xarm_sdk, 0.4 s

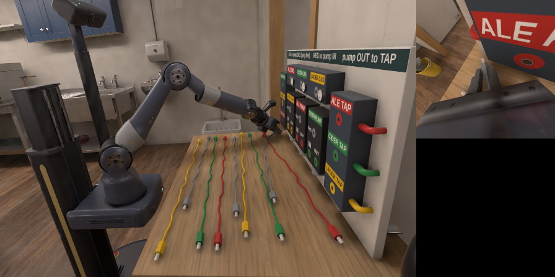R 707 318 28, 61 47 -64, 60 -80 -1, 17. Base. Camera 491 -758 404, -10 94 -34, 99 7 -10
arm.set_servo_cartesian([706.6, 318.4, 27.6, -179.5, -50.5, 36.8])
arm.set_gripper_position(128)
base.move(0.0, 0.0, 0.0)

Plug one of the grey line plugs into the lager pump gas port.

arm.set_servo_cartesian([668.2, 297.9, 98.8, -179.6, -50.3, 28.0])
arm.set_gripper_position(0)
base.move(0.2, -0.2, 0.0)
